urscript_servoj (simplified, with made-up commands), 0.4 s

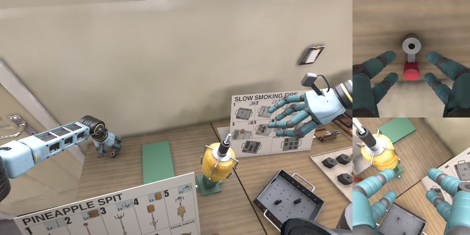R joints 64 122 -59 126 134 -65 36, 346 -363 369, 34 48 -81, 82 -58 0, 45, tips 19 -31 131, 19 31 131, -19 31 131, -19 -31 131. L joints 73 28 -106 59 -98 53 121, 594 210 38, 19 -2 -98, 11 99 0, 43, tips 18 30 131, 19 -29 131, -19 -28 131, -19 29 131. Torso joints 809. Base. Head -13 47. Camera 131 -19 689, 67 -15 -73, -22 -98 0
right: servoj([1.1165, 2.1327, -1.0244, 2.2019, 2.3427, -1.1422, 0.6346])
right: rq_move(152)
right: set_thumb([0.019, -0.031, 0.131])
right: set_index([0.019, 0.031, 0.131])
right: set_middle([-0.019, 0.031, 0.131])
right: set_ring([-0.019, -0.031, 0.131])
left: servoj([1.2812, 0.4902, -1.8457, 1.0384, -1.7036, 0.9234, 2.1090])
left: rq_move(158)
left: set_thumb([0.018, 0.030, 0.131])
left: set_index([0.019, -0.029, 0.131])
left: set_middle([-0.019, -0.028, 0.131])
left: set_ring([-0.019, 0.029, 0.131])
set_torso([0.809])
set_base([0.000, 0.000, 0.0000])
set_head([-0.2194, 0.8174])

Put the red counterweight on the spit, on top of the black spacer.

right: set_thumb([0.019, -0.031, 0.132])
right: set_ring([-0.019, -0.032, 0.131])
left: servoj([1.2421, 0.4602, -1.8457, 0.9801, -1.7048, 0.8910, 2.0903])
left: set_middle([-0.019, -0.029, 0.131])
